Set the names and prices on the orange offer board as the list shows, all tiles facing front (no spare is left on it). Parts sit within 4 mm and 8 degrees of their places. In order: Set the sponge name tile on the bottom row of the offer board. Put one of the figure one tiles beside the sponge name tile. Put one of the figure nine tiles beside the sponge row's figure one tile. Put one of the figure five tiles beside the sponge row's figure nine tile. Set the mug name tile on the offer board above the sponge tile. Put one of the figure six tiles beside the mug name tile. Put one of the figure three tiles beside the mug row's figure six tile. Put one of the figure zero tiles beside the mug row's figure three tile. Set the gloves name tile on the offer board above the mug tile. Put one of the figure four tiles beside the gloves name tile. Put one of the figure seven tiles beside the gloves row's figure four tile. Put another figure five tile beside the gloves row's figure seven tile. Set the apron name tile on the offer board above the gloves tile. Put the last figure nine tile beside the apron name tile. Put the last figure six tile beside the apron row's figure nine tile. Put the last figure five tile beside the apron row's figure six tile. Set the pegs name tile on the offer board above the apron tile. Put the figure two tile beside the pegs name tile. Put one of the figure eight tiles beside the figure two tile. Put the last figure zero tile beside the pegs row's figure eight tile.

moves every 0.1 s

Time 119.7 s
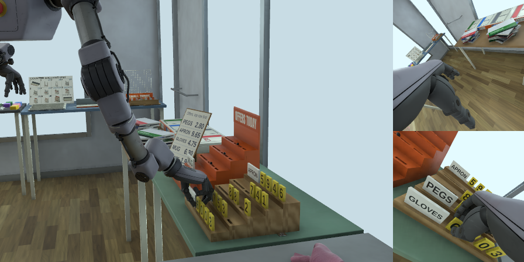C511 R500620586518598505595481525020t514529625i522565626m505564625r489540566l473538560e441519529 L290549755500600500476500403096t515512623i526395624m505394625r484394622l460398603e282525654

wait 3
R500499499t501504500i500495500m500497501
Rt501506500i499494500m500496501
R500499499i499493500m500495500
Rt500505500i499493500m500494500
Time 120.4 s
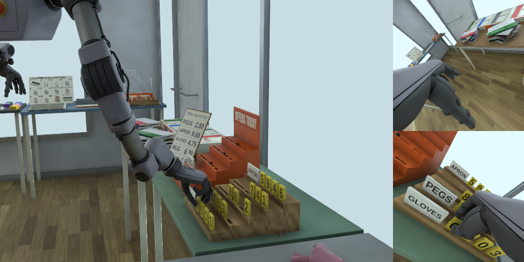C511 R500620585518598505595481525012t515533625i522560626m505561626r489540566l473538560e441519529 L290549755500600500476500403096t515512623i526395624m505394625r484394622l460398603e282525654

Rt500505500i499493500m500494500
Rt500505500i499493499m500495500
Rt500500499i500497499m500494500
R500499500t501510496i499493497m500495497
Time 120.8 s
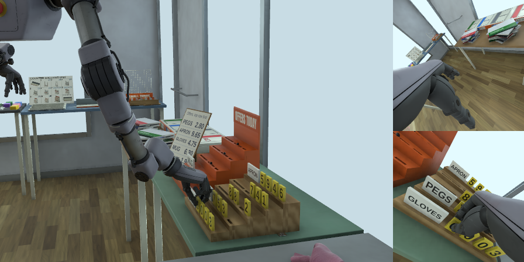C511 R500620585518598505595481525004t515536625i521554626m505555626r489540566l473538560e441519529 L290549755500600500476500403096t515512623i526395624m505394625r484394622l460398603e282525654

R500494500t503527488i499485494m500489493r500500497l500500498
R500488500t506542478i498479490m500484489
R500479500t507544474i498477488m500482488r500500497l500500497
R500471500t507542475i498476488r500500497
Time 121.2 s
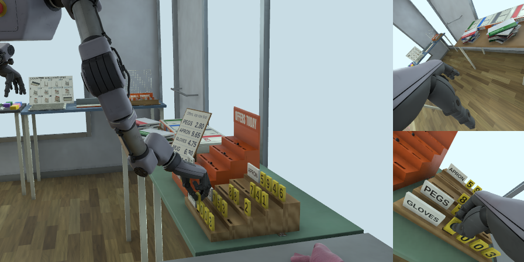C511 R500615586518598505595481525000t514538624i521554626m505554625r489540563l473538557e443515525 L290549755500600500476500403096t515512623i526395624m505394625r484394622l460398603e282525654

R500468504501500499500m500481488r500500497l500500498
R499469509501500498500t507541476l500500498
R498476520502500496500i498475487r500500497l500500498
R498483532503500495500
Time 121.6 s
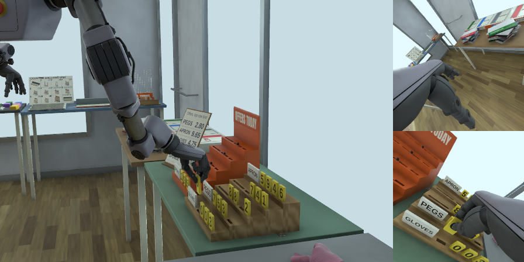C511 R499601590521597507594478524000t514539624i521554626m505554625r489540560l473538555e447508521 L291549755500600500476500403096t515512623i526395624m505394625r484394622l460398603e282525654

R497493542504501494500r500501497l500501498
R496500547505501492500
R495503550506501491500
R496504551507501490500t508541476r500501499l500501498
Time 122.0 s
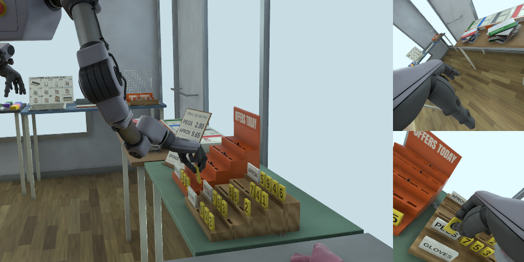C511 R498600607531594512592467522000t514539624i521554626m505554625r488541557l473539553e438523532 L290549755500600500476500403096t515512623i526395624m505394625r484394622l460398603e282525654

R496504551508501490500
R495504550507501490500
R496504550507500490500
R497504550507500491500
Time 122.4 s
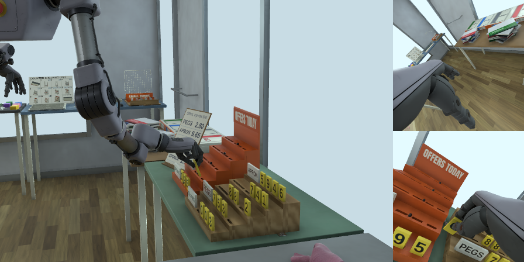C511 R497601631545587521586451516000t514539624i521554626m505554625r488542556l472539551e430535551 L290549755500600500476500403096t515512623i526395624m505394625r484394622l460398603e282525654

R497504550506501492500
R496504550505501494500
R496503547503500496500
R498503541502500497500
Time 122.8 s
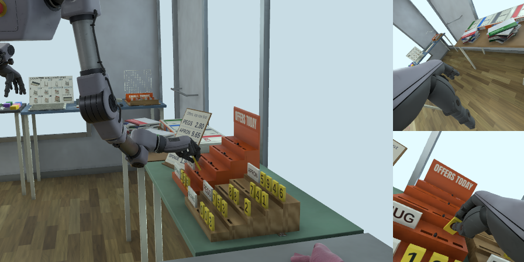C511 R495603655555578528580440510000t514539624i521554626m505554625r488542556l472539551e428541572 L290549755500600500476500403096t515512623i526395624m505394625r484394622l460398603e282525654

R499505532
R498507524
R499509513
R500509504
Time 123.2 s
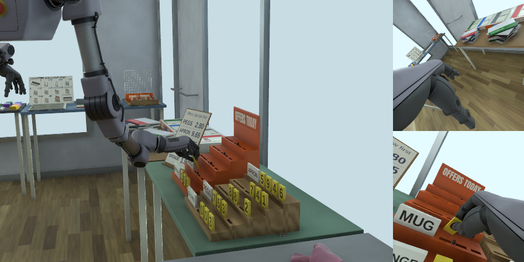C511 R495605666557577529579439509000t514539624i521554626m505554625r488542556l472539551e428542585 L290549755500600500476500403096t515512623i526395624m505394625r484394622l460398603e282525654

R500505500
R500502500
hold
hold
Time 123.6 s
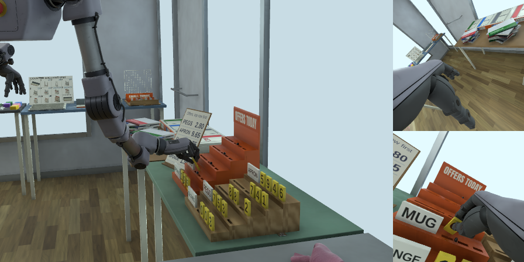C511 R495607667556578529579439510000t514539624i521554626m505554625r488542556l472539551e428542586 L290549755500600500476500403096t515512623i526395624m505394625r484394622l460398603e282525654

hold
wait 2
R497502497502499499500
R493504495504497498500
R492506495
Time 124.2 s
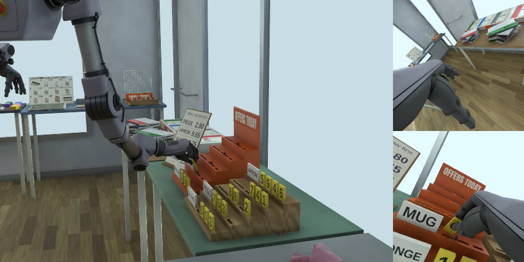C511 R493608666557576532578438509000t514539624i521554626m505554625r488542556l472539551e428542585 L290549755500600500476500403096t515512623i526395624m505394625r484394622l460398603e282525655

R494505497
R498502498499499504500
R502501497498499509500
R506499499495498512500
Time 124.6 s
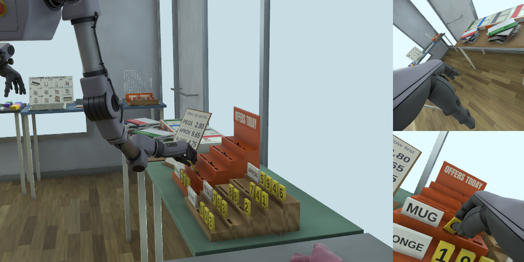C511 R492610664551579532581443511000t514539624i521554626m505554625r488542556l472539551e428542582 L291549755500600500476500403096t515512623i526395624m505394625r484394622l460398603e282525654

R508499502492497515500
R508500505490498515500
R508502507488499514500
R508505508486499513500
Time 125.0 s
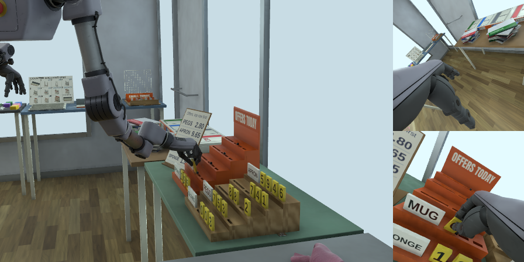C511 R495610666531593521591464521000t515539624i521554626m505554625r488542556l472539551e429541582 L290549755500600500476500403096t515512623i526395624m505394625r484394622l460398603e282525654

R508506507487499512500
R505504504492500508500
R502501502497500503500
hold
